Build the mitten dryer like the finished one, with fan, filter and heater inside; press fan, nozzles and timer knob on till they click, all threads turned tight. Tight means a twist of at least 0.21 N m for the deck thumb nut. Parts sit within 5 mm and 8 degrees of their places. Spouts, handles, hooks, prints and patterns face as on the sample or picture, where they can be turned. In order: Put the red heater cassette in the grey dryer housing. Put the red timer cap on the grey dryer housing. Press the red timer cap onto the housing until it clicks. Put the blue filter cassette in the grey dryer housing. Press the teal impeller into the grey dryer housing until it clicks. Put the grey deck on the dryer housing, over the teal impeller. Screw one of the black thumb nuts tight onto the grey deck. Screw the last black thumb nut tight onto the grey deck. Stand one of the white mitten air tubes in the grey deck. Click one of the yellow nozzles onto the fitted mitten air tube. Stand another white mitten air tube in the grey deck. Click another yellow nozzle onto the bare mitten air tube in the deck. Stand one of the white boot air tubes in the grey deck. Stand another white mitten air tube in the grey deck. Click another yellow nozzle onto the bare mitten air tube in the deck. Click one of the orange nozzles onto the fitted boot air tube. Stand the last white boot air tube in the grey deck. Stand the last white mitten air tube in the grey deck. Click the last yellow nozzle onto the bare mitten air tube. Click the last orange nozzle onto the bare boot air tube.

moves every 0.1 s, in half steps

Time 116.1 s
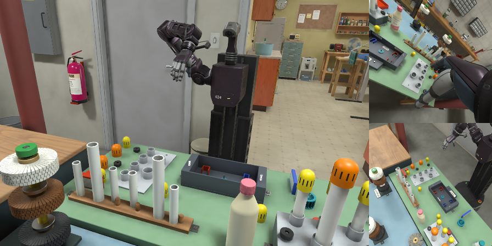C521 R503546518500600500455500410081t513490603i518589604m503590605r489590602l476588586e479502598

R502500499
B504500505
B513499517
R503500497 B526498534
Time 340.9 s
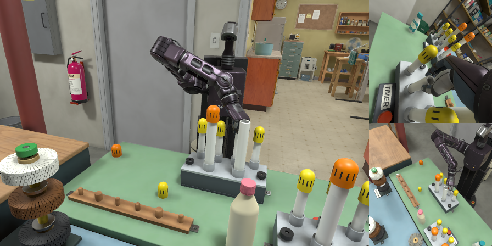C521 R555586457499600498556499417019t514522604i520553605m505554605r492536547l482535542e483517499

R504512501
R502512501
R502510501
Rt500517495i499493498
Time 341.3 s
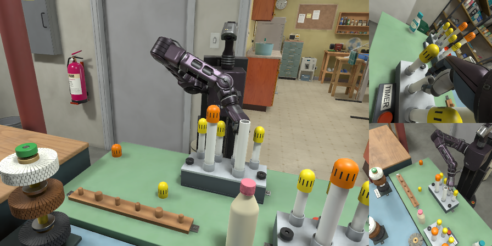C521 R555587457499600497556498417019t514522604i520553605m505554604r492536547l482535542e483517499

Rt501519494i499492497m500491497
Rt501521493i499491497
Rm500490497
Rt500514496i499494499m500493498
R500504502t500504499i499498499m500498499
R502502500t500498500i500501500m500501500
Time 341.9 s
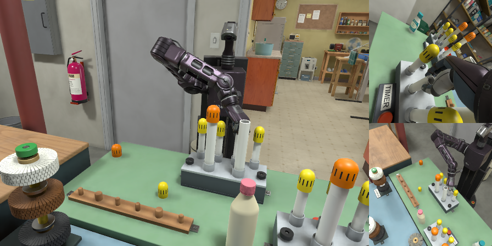C521 R555587457499600497556498417019t514522604i520553605m505554605r492536547l482535542e483517499

R502500500t500496500i500503500m500503500
R500496502t500495500i500507500m500505500
R499476504t500483500i500519500m500518500r500499501l500499501
R494450508t499487500i500516500m500516500r500498505l500498504
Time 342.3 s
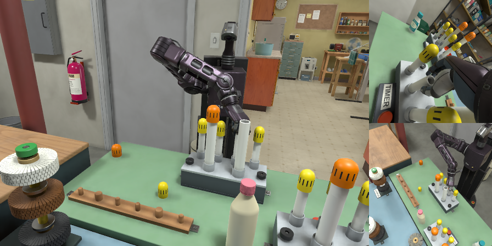C521 R555585457499600498556499417033t513515604i520561605m505561605r492536547l482535543e483517499

R479424516m500511500r500499504l500499503
R459410525m500503500r500499506l501499505
R438410534e438478573
R422420540r500499504l501500503
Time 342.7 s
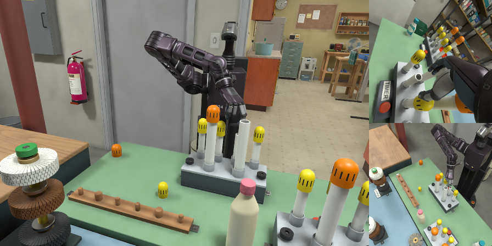C521 R547569461499600497556498417054t512506604i520572605m505572605r492534553l482533548e474512510

R409440540r500500502
R397460534l500500502
R390484524502502501500
R388506508e426562558
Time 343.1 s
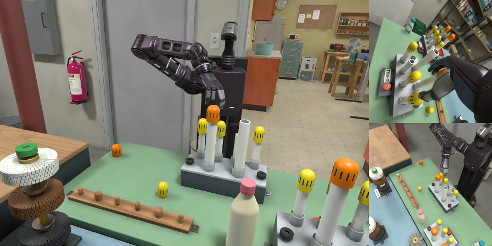C521 R527561468499600497556498417054t512506604i520572605m505572605r492534555l482533550e458518524

R392530488502500501500e438566547
R398548470502500500500e452566531
R411564457
R422576445502500501500
